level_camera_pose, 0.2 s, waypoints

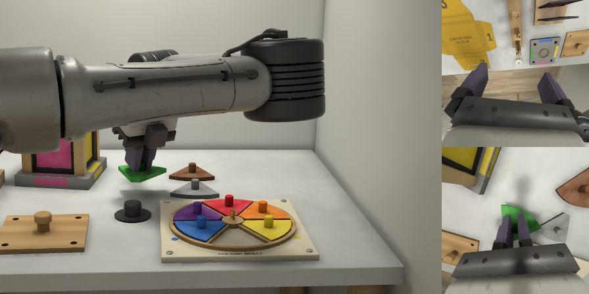R -134 355 1124, -20 94 28, 82 0 57, 12. L -564 131 972, 2 100 1, 98 -1 -18, 94. Camera 420, 1 28 96, 100 -3 0
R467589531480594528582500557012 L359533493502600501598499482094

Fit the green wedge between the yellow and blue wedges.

R479585518507594534598500479000
